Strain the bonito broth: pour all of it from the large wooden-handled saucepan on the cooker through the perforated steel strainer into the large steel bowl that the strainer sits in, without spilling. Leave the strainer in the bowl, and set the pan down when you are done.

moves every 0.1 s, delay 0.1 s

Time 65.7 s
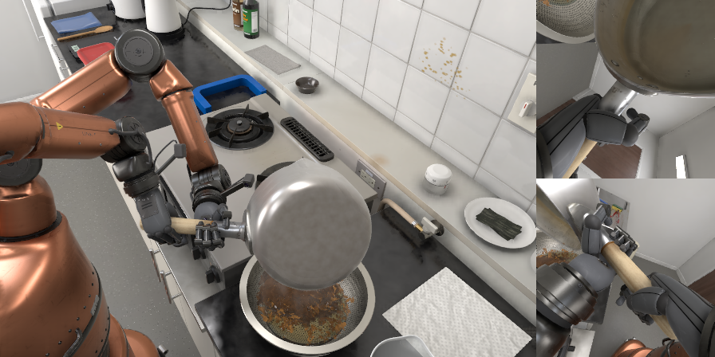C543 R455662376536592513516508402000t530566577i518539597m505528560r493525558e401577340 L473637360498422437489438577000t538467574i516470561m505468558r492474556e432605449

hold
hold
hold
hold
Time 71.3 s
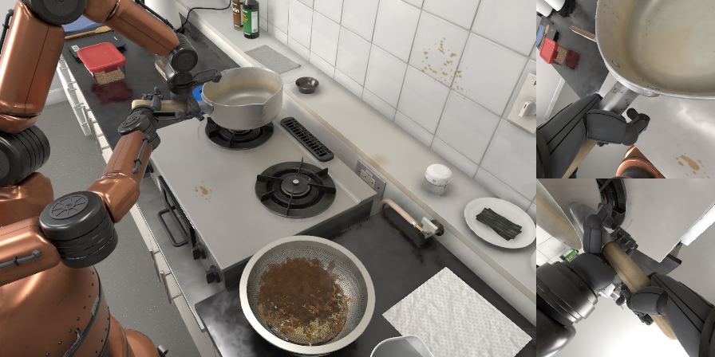C543 R422644489495455589481588543000t530566577i518540597m505528560r493525558e421632360 L445670482515588455540453421000t538467574i516470561m505468558r492474556e404570440

R493508532 L492505537m501498493
R496505520500501499500 L495502524500499500500m501499492
R499502509 L497498512m500500490
L499498504
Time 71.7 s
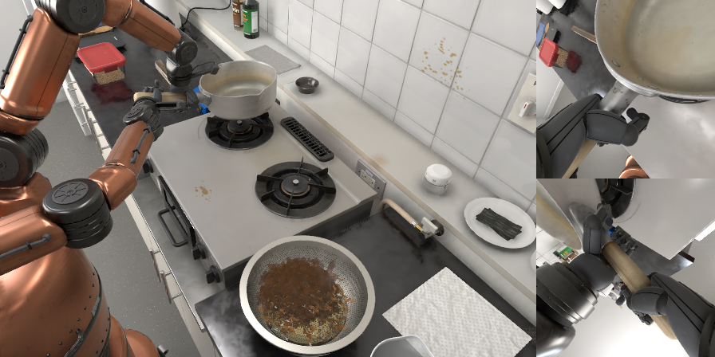C543 R420647499493455589480588543000t530566577i518540597m505528560r493525558e415638371 L442672493516588455541453422000t538467574i516470561m505468558r492474556e407574444

hold
hold
hold
R501501498
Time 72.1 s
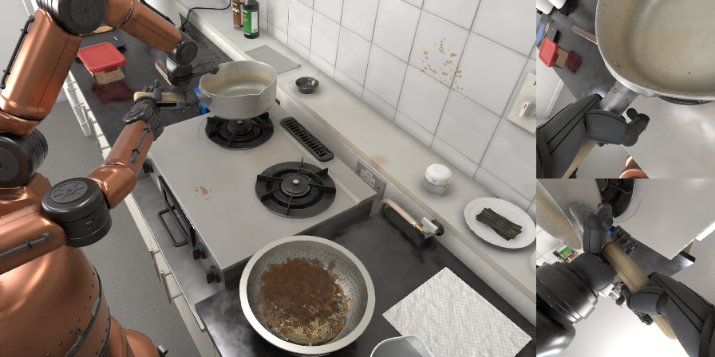C543 R420647499493455589480588543000t530566577i518540597m505528560r493525558e415638371 L442673493516588455541453422000t538467574i516470561m505469558r492474556e407574444

R501502498 L499498501
R501506497 L499503501501500501500
R501510495501502500500 L498507500502499502500
R502514494502501501500 L498512498502499503500
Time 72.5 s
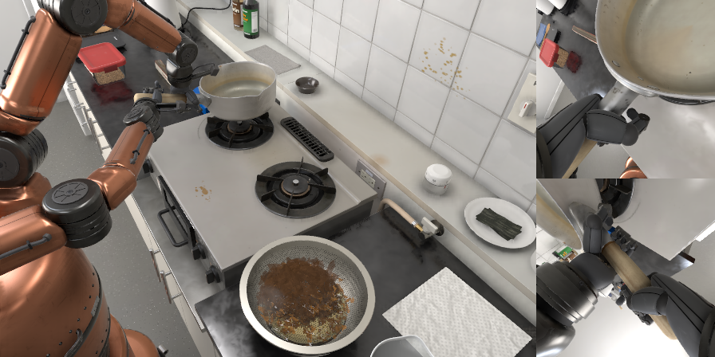C543 R420649499493455589480588543000t530566577i518540597m505528560r493525558e415640370 L442675493515589457542455422000t538467574i516470561m504469558r492474556e408575444

R502516493502501502500 L498515498502500503500
R502517494502502501500 L499515498502500503500
R502515495502502501500 L498513499
R501512496 L499509500
